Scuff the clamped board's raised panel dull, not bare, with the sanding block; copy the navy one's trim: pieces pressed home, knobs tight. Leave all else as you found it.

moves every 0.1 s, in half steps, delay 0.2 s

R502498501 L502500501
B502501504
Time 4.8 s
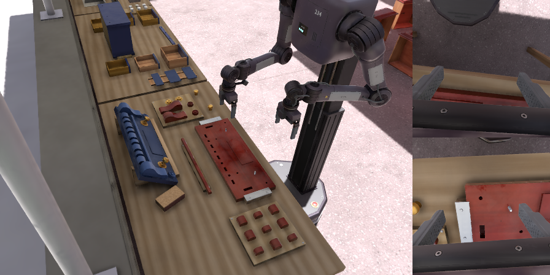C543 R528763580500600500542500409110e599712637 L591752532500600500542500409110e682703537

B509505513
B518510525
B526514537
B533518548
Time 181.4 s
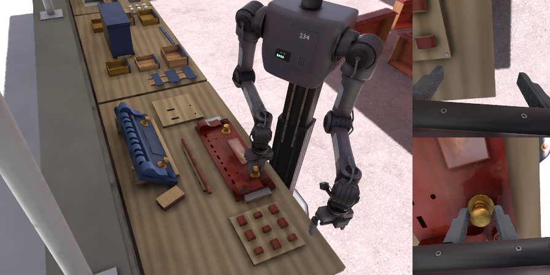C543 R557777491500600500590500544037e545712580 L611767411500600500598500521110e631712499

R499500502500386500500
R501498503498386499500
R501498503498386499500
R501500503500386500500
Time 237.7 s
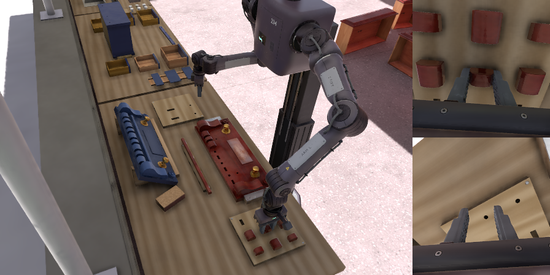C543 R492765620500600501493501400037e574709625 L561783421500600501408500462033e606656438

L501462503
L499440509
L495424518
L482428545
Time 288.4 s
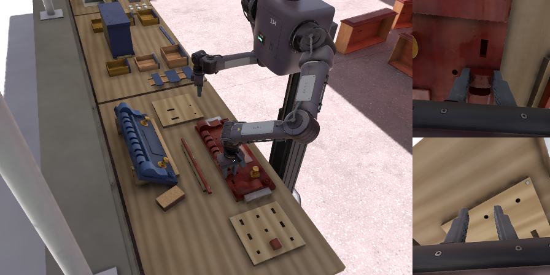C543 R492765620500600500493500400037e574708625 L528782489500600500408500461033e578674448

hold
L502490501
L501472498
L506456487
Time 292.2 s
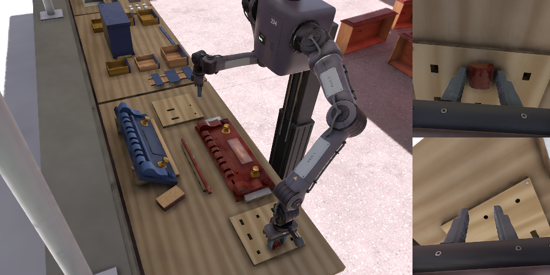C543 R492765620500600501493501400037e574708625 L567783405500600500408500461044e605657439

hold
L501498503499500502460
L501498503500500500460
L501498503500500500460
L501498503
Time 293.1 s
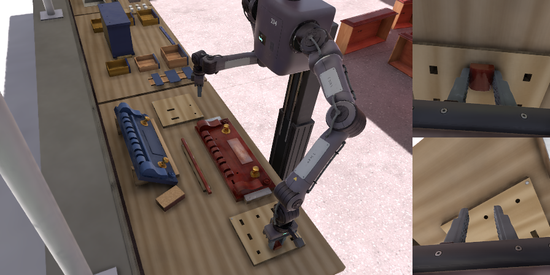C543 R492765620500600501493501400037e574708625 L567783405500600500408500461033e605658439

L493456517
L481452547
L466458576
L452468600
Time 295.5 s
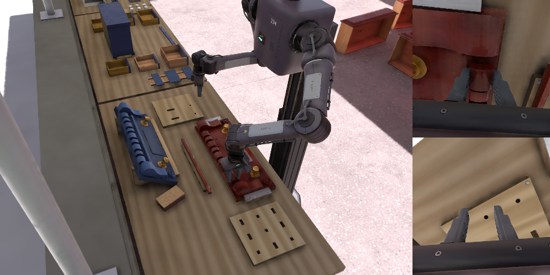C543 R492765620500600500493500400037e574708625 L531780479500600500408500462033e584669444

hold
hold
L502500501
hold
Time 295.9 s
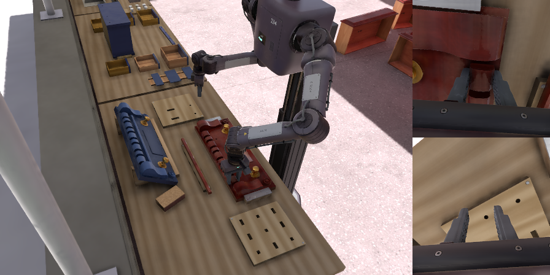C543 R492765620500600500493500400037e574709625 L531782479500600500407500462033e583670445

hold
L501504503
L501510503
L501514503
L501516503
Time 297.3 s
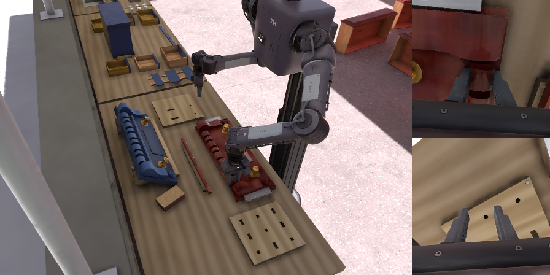C543 R492765620500600501493501400037e574709625 L531782479500600500407500462033e583671445

L501492503500500500508
hold
hold
hold
hold
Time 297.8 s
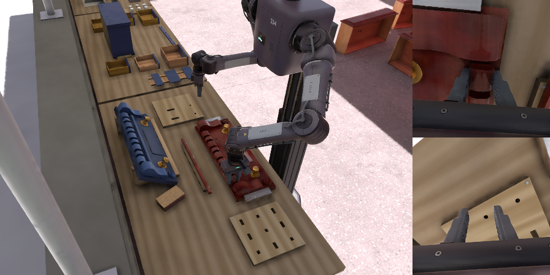C543 R492765620500600500493501400037e574708625 L531781480500600500407500462042e583670445

L503492499
L502476501
L494458498
L481442497
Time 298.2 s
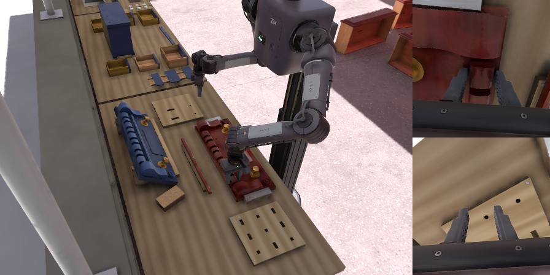C543 R492765620500600500493500400037e574708625 L531780480500600500408500462041e584669444

L455448492
L423472485e443494513
L404492482
L404496482
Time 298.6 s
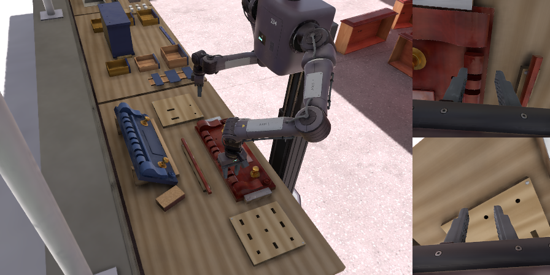C543 R493765620500600500493500400037e574708625 L524769478500600500408500462041e578666444

L422498487
L449496490
L474496495
hold
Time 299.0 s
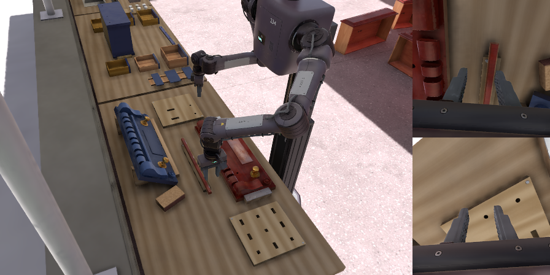C543 R492765620500600500493500400037e574708625 L504769474501600500408501462041e566667450

hold
hold
hold
hold
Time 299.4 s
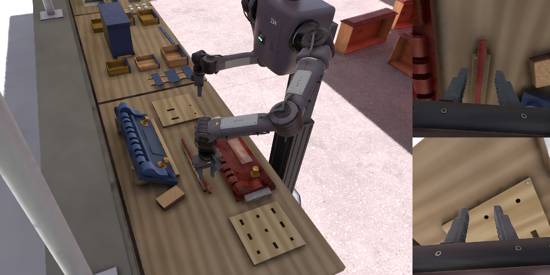C543 R492765620500600500493500400037e574708625 L502768473500600500408500462041e565667450

hold
L503500499
hold
hold
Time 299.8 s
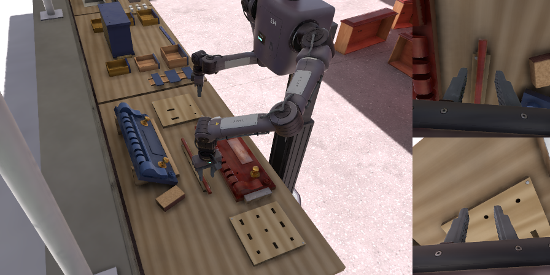C543 R492765620500600500493500400037e574708625 L502769473500600500408500462041e565667450

hold
L496502514499498502487
L490506529
L483512551500500500500
L473516569
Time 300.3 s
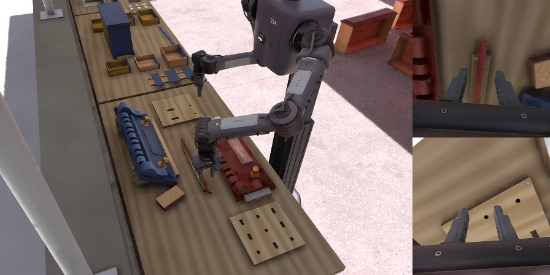C543 R492765620500600500493501400037e574708625 L502769475500600500408500461041e564669452

L467518582
L467520586
L472520582
L475518570
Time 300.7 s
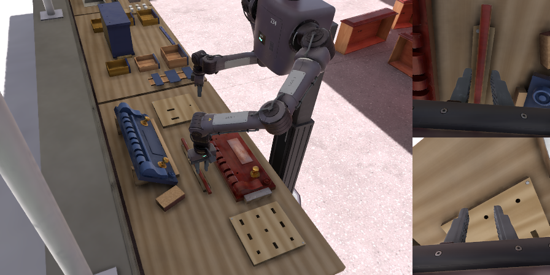C543 R492765620500600500493500400037e574708625 L495773491500600500408500461028e554674462

L481512550
L489506531e478500526
L497502515
hold
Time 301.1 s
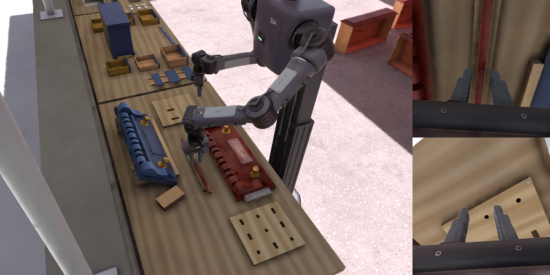C543 R492765620500600500493500400037e574708625 L490777504500600500408500461028e547676471

hold
hold
hold
L501498498
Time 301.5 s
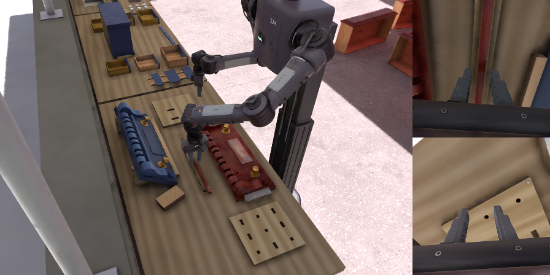C543 R492765620500600500493500400037e574708625 L489777505500600500408500461028e547676471

L502498497
hold
hold
hold
L502506501
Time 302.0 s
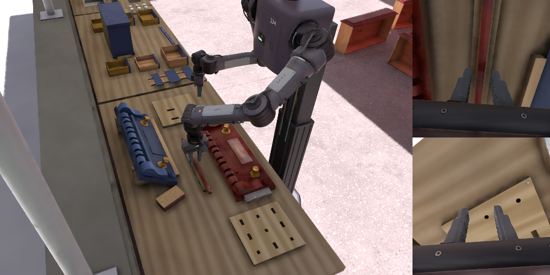C543 R492765620500600500493500400037e574708625 L489777505500600500408500461028e547676471

L502514501500502500500
L504520501
L503520499
L502516501
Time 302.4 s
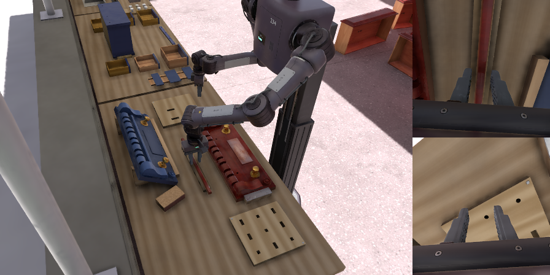C543 R492765620500600500493500400037e574708625 L489780505500600500407500462028e547677472

L502510501
hold
L503500499
hold
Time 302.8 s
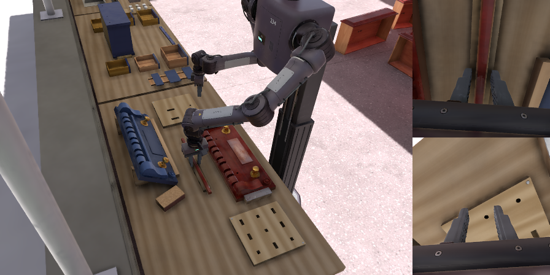C543 R492765620500600500493500400037e574708625 L489783505500600500407500462028e546678474

hold
L503498499500500500472
hold
hold
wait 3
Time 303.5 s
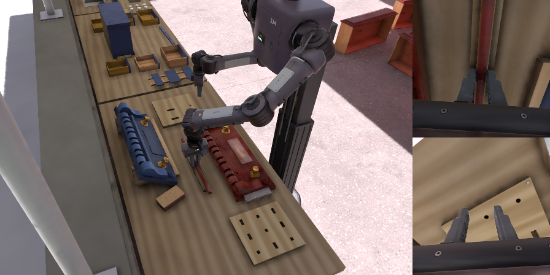C543 R492765620500600500493500400037e574708625 L489783505500600500407500462015e546678474

L503490499
L503474499
L514460504
L538454516
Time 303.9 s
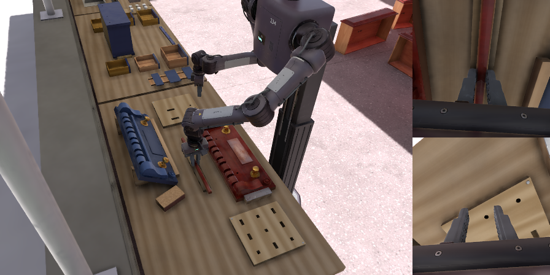C543 R492765620500600500493500400037e574708625 L489781505500600500407500462015e547677472

L566460527
L595472537
L611482543
L614484545e539510473
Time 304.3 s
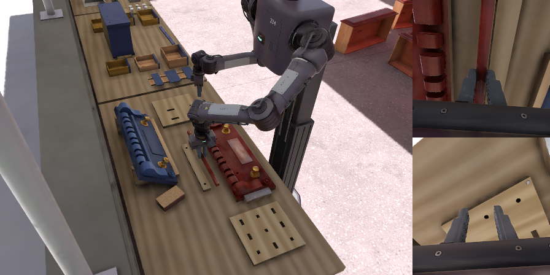C543 R492765620500600500493500400037e574708625 L503772511500600500407500462015e554677464

L598496541e530510484
L571518530
L541532518
L517532507
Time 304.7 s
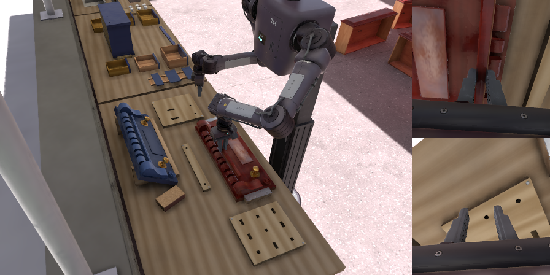C543 R492765620500600500493500400037e574708625 L524772519500600500407500462015e562680460

L504524501
hold
hold
L502498501
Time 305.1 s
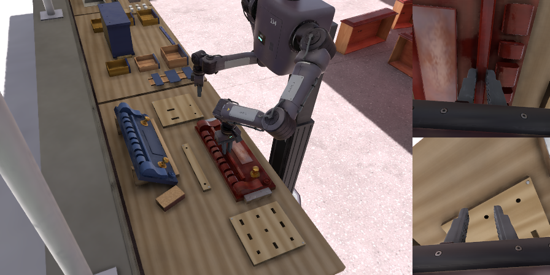C543 R492765620500600500493500400037e574709625 L526778520500600500407500462015e563682461

hold
L502498501500498500500
hold
hold
hold
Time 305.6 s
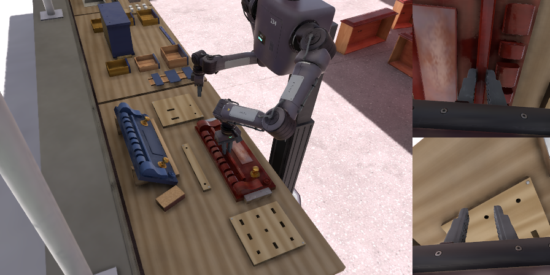C543 R492765620500600500493500400037e574708625 L526778520500600500408500461015e563682461

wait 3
L502500501
hold
hold
L502498501
hold
hold
L500498500500502500500
hold
L502500501
hold
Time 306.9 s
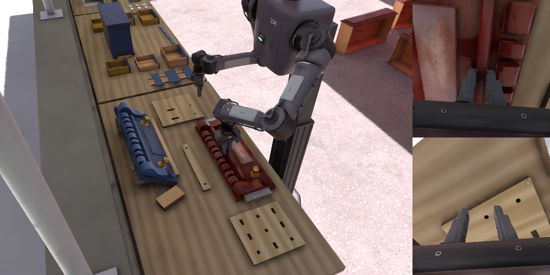C543 R492765620500600500493500400037e574709625 L525778520500600500407500462015e563682461

hold
L503498499
L503500499
L503510499
L504520498
L501516498
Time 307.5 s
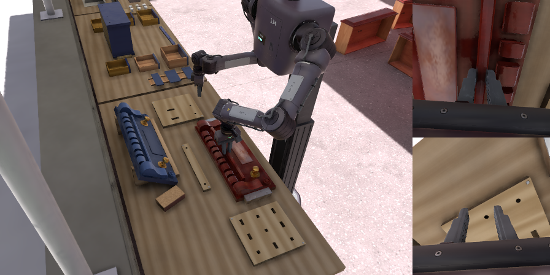C543 R492765620500600500493500400037e574708625 L525778520500600500407500462015e563682462

L502512501
hold
hold
L502506501
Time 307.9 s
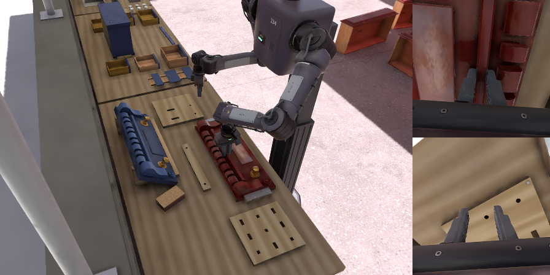C543 R492765620500600500493500400037e574708625 L525781520500600500407500462015e563683462

L502510501
L502514501
L502516501
L502516501
L502514501
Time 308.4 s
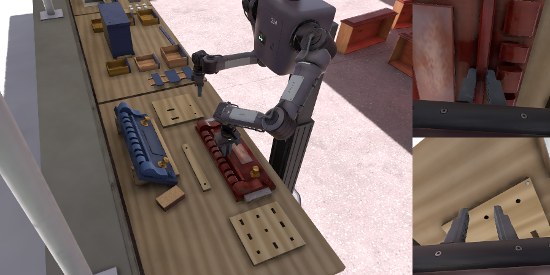C543 R493765620500600500493500400037e574708625 L525782520500600500407500462015e563683463

L502510501
L502504501
L502498501
L502494501
hold
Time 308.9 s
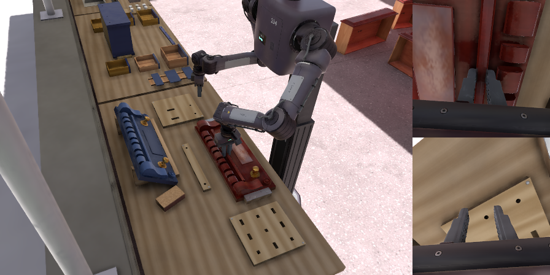C543 R492765620500600500493500400037e574709625 L525782520500600500407500462015e563683462

hold
L502494501502502501510
L502494501502502501505
L502494501500500500500
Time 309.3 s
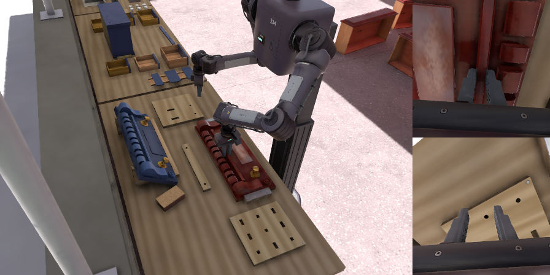C543 R492765620500600500493500400037e574709625 L525782520500600500407500462015e563683462

hold
hold
hold
L501494498
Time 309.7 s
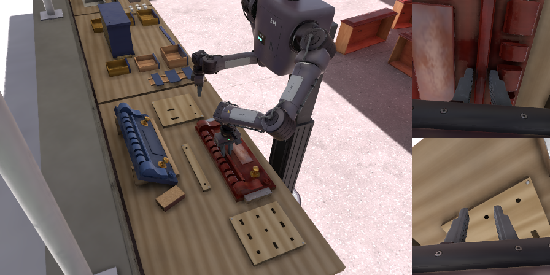C543 R492765620500600500493500400037e574708625 L525781520500600500407500462020e563683462

L501482498
L502466501
L502452501
L503452499
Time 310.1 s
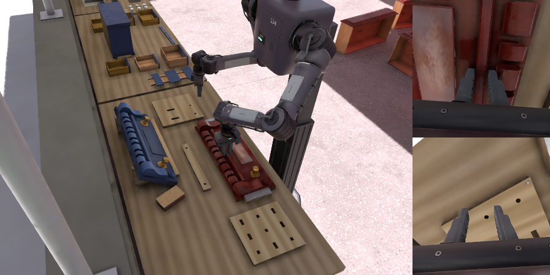C543 R492765620500600500493500400037e574709625 L525778520500600500407500462020e563682461

L503464499
L503478499
hold
L502498501
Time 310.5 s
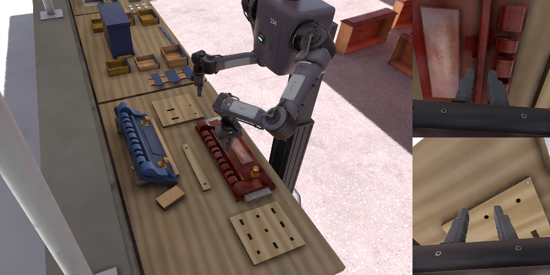C543 R492765620500600500493500400037e574709625 L525769520500600500407500462020e563680459

hold
hold
R503498499500500500540 L508498484500500500540e506488487
R503498499500500500540 L514498461500500500540
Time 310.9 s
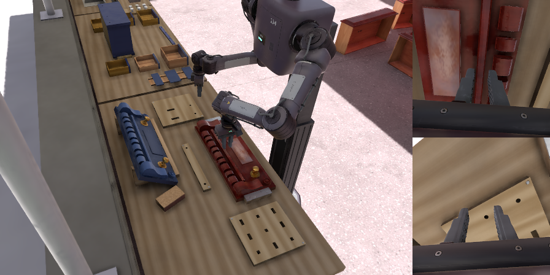C543 R492765620500600500493500400037e574709625 L525769520500600500407500462020e563680459

R503500499500500500540 L524498432500500500540
R503500499500500500540 L533496407500500500540
R503498499500500500540 L539496387500500500540
R503498499500500500537 L540496378502500501540
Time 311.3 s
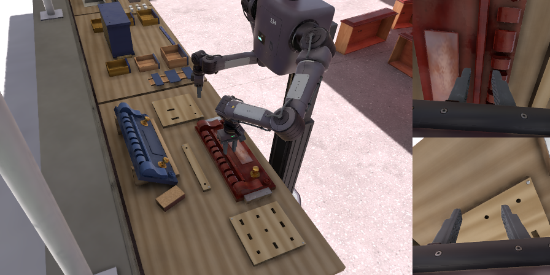C543 R492765620501600500493500400072e574708625 L530768506500600500407500462046e572674450

L542494379502500501540
L542494379500500500536
L539494380
L539494380
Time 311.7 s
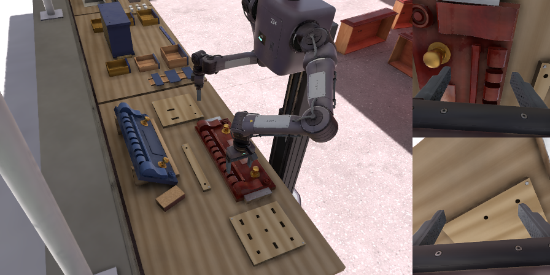C543 R493765620501600500493500400109e574708625 L539767478500600501407500462103e593662440

L540494378
L540494378
L540494378
L540494382
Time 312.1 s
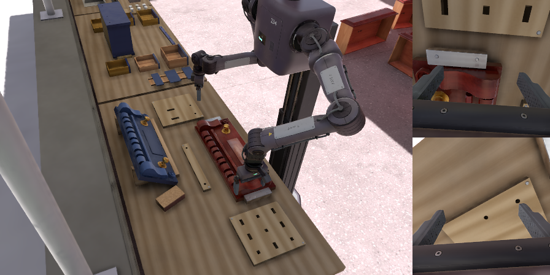C543 R492765620501600500493500400109e574708625 L548766451500600501407500462110e607653438

L537494390
L533494404
L524496432
L515498460
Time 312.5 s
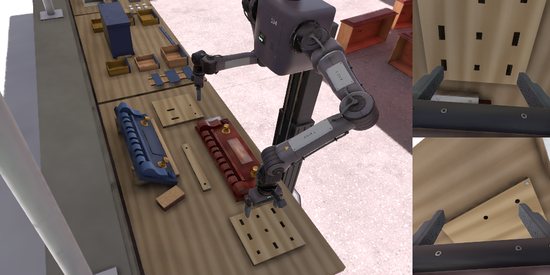C543 R492765620501600500493501400109e574708625 L556765425500600501407500462110e612648438

L507498483
hold
hold
hold
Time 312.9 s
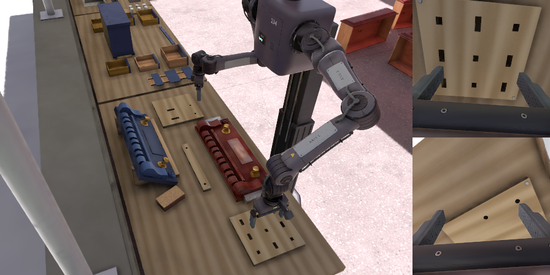C543 R492765620501600500493501400109e574708625 L558765420500600501407500462110e612648438

hold
L502498504
L501498506
hold
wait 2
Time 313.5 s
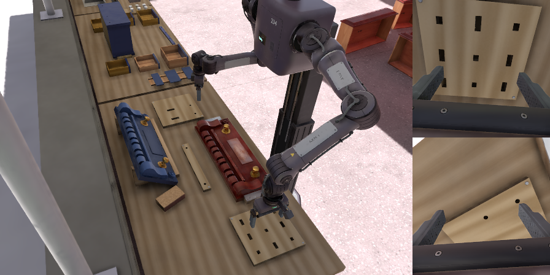C543 R492765620501600500493501400109e574708625 L558765420500600501407500462110e612648438

hold
hold
hold
hold
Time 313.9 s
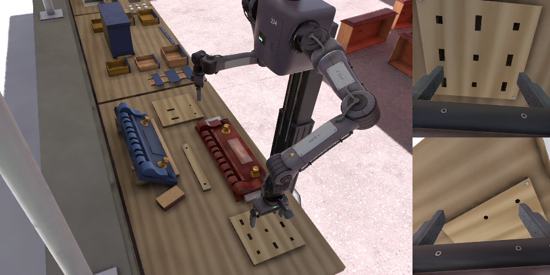C543 R492765620501600500493501400109e574708625 L558765420500600501407500462110e612648438

hold
hold
hold
hold
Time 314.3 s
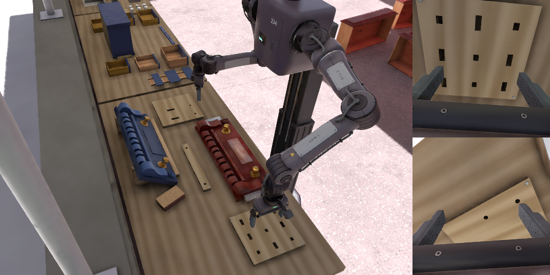C543 R492765620501600500493501400109e574708625 L558765420500600501407500462110e612648438

done
